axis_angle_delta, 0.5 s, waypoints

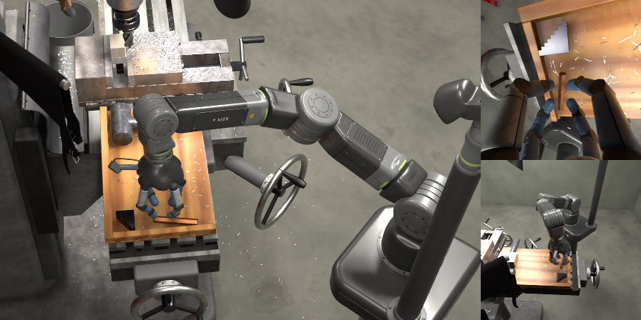R 476 367 57, -12 10 -99, -15 -98 -8, 34, tips 0 -25 147, 25 0 147, 0 25 146, -25 0 146. Camera -231 1131 1481, 35 -53 -77, -80 -60 5

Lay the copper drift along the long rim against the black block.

position: 0.0 0.0 -3.2; rotation: -0.08 -0.05 1.00 0.5; gripper: 2.6; thumb: 0.0 0.5 0.0; index: -0.5 0.0 0.0; middle: 0.0 -0.5 0.0; ring: 0.4 0.0 0.0
